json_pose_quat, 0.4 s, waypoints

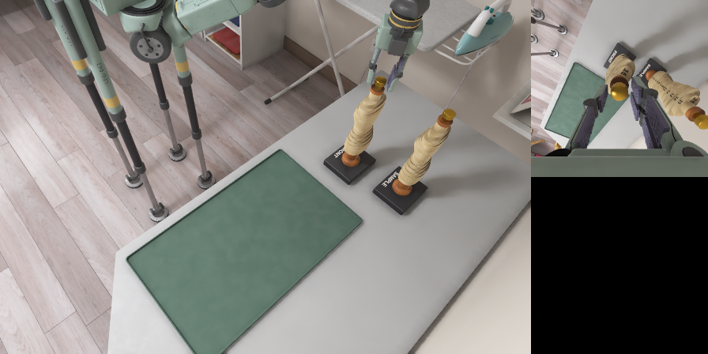R 774 308 352, 0 0 -100, 83 57 0, 37. Base. Camera 1085 -377 937, -40 40 -83, 67 74 4
{"arm": {"position": [0.774, 0.308, 0.352], "rotation": [0.000, -0.466, -0.885, 0.001], "gripper": 0.037}, "base": [0.000, 0.000, 0.000]}

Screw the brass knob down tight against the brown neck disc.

{"arm": {"rotation": [0.000, -0.439, -0.898, 0.001]}}
